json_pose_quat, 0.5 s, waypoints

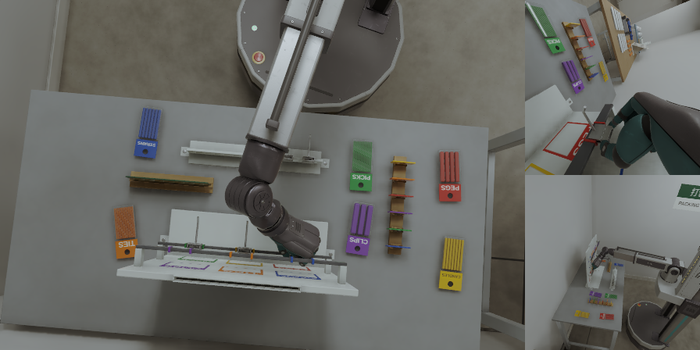R 785 140 953, 55 13 -82, -25 97 -2, 6, tips 15 27 122, 16 65 123, 7 32 70, -8 28 64, -17 31 57. Base. Camera 757 50 2066, -9 -3 -99, -34 94 0
{"arm": {"position": [0.785, 0.140, 0.953], "rotation": [0.297, -0.123, 0.946, 0.030], "gripper": 0.006, "thumb": [0.015, 0.027, 0.122], "index": [0.016, 0.065, 0.123], "middle": [0.007, 0.032, 0.070], "ring": [-0.008, 0.028, 0.064], "little": [-0.017, 0.031, 0.057]}, "base": [0.000, 0.000, 0.000]}

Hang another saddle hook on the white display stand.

{"arm": {"position": [0.785, 0.141, 0.945], "rotation": [0.292, -0.125, 0.948, 0.029], "gripper": 0.010, "thumb": [0.015, 0.023, 0.122], "index": [0.015, 0.067, 0.123], "little": [-0.017, 0.031, 0.056]}}
